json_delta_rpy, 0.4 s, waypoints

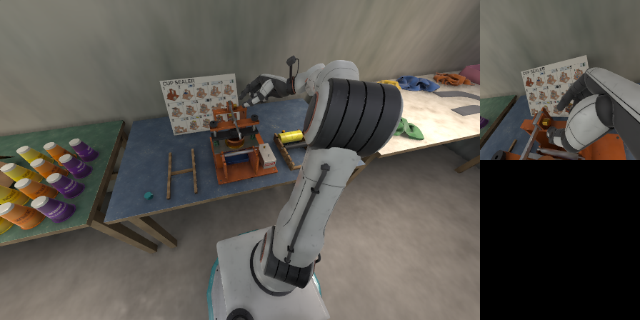R 648 -53 284, 3 84 -54, 100 -4 0, 24, tips 21 35 176, 22 99 178, 9 62 105, -14 57 94, -30 56 84. Base. Head -15 50. Camera 16 136 658, 62 -17 -77, -26 -97 0

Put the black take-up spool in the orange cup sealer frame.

{"arm": {"position": {"x": -21.6, "y": -72.9, "z": -8.8}, "rotation": {"roll": -10.9, "pitch": -2.1, "yaw": -1.2}, "thumb": {"thumb_x": 0.2, "thumb_y": 0.0, "thumb_z": 0.0}, "index": {"index_x": -0.2, "index_y": -0.5, "index_z": -0.1}, "middle": {"middle_x": -0.1, "middle_y": 0.0, "middle_z": 0.2}, "ring": {"ring_x": -0.1, "ring_y": 0.4, "ring_z": -0.3}, "little": {"little_x": 0.3, "little_y": -0.2, "little_z": -0.2}}, "base": {"forward": 0.2, "left": 0.0, "turn_left": 0.0}, "head": {"pan": 0.1, "tilt": -0.1}}
